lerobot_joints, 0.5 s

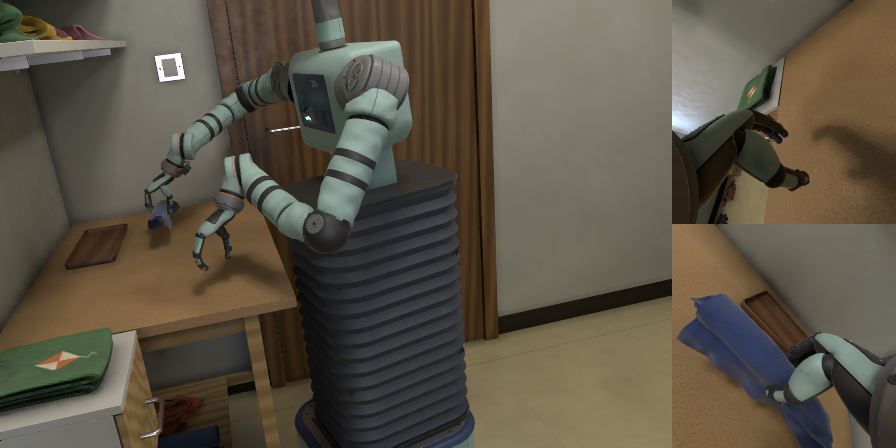R joints 9 81 -27 114 53 -59 79, 429 -428 82, 1 0 -100, 97 -25 1, 19, tips 12 20 105, 18 51 106, 3 51 106. L joints 36 18 -55 116 57 -146 141, 395 50 74, 0 0 -100, -94 -35 0, 53, tips 13 -6 104, 18 -72 105, 4 -72 105. Torso joints 272. Base. Camera 636 1283 534, -38 -87 -32, -89 43 -11
{"right_j1.pos": 9.3, "right_j2.pos": 81.4, "right_j3.pos": -26.8, "right_j4.pos": 114.3, "right_j5.pos": 52.6, "right_j6.pos": -59.0, "right_j7.pos": 79.4, "right_grip.pos": 23, "right_thumb_x.pos": 12.3, "right_thumb_y.pos": 19.6, "right_thumb_z.pos": 104.7, "right_index_x.pos": 18.1, "right_index_y.pos": 50.9, "right_index_z.pos": 105.5, "right_middle_x.pos": 3.0, "right_middle_y.pos": 50.8, "right_middle_z.pos": 106.0, "left_j1.pos": 36.0, "left_j2.pos": 18.3, "left_j3.pos": -55.0, "left_j4.pos": 115.7, "left_j5.pos": 56.8, "left_j6.pos": -146.3, "left_j7.pos": 141.0, "left_grip.pos": 66, "left_thumb_x.pos": 12.6, "left_thumb_y.pos": -6.4, "left_thumb_z.pos": 104.3, "left_index_x.pos": 17.7, "left_index_y.pos": -72.3, "left_index_z.pos": 105.2, "left_middle_x.pos": 3.7, "left_middle_y.pos": -72.3, "left_middle_z.pos": 105.3, "t1.pos": 271.6, "forward.pos": 0.0, "left.pos": 0.0, "turn_left.pos": 0.0}

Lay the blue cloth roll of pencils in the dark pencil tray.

{"right_j1.pos": 28.4, "right_j2.pos": 70.8, "right_j3.pos": -33.3, "right_j4.pos": 88.9, "right_j5.pos": 63.5, "right_j6.pos": -57.0, "right_j7.pos": 57.9, "right_grip.pos": 5, "right_thumb_x.pos": 13.3, "right_thumb_y.pos": 32.3, "right_thumb_z.pos": 101.8, "right_index_x.pos": 17.8, "right_index_y.pos": 43.5, "right_index_z.pos": 103.5, "right_middle_x.pos": 3.3, "right_middle_y.pos": 46.7, "right_middle_z.pos": 104.1, "left_j1.pos": 36.0, "left_j2.pos": 18.3, "left_j3.pos": -55.0, "left_j4.pos": 115.8, "left_j5.pos": 56.8, "left_j6.pos": -146.4, "left_j7.pos": 141.0, "left_grip.pos": 67, "left_thumb_x.pos": 12.6, "left_thumb_y.pos": -5.5, "left_thumb_z.pos": 104.2, "left_index_x.pos": 17.6, "left_index_y.pos": -72.2, "left_index_z.pos": 105.2, "left_middle_x.pos": 3.7, "left_middle_y.pos": -72.5, "left_middle_z.pos": 105.3, "t1.pos": 271.6, "forward.pos": 0.0, "left.pos": 0.0, "turn_left.pos": 0.0}
